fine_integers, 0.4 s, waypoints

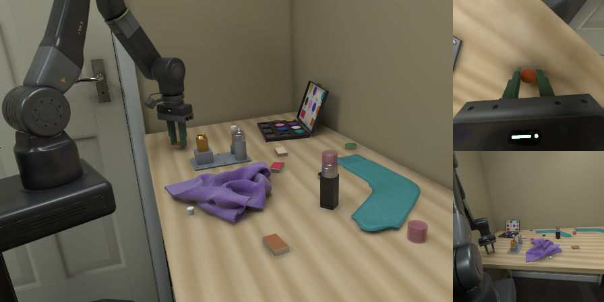R 443 40 22, 0 0 -100, -33 95 0, 31. Base. Camera -64 -1005 391, 52 79 -34, 82 -57 -8
44294,3994,2214,5202,-30964,-40,3074,0,0,0

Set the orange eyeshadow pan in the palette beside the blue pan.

48301,1603,6051,5026,-31052,-4,2678,7,15,0
